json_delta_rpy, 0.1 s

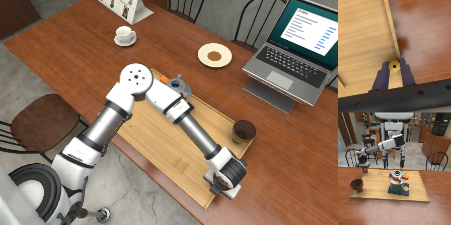R 584 -292 765, 0 -1 -100, -2 -100 1, 23. Base. Camera 385 -250 1537, 38 34 -86, 64 -77 -2

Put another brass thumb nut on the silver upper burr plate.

{"arm": {"position": {"x": 8.4, "y": 13.0, "z": 11.9}, "rotation": {"roll": -0.2, "pitch": 0.0, "yaw": 2.4}, "grip": 0.15}}
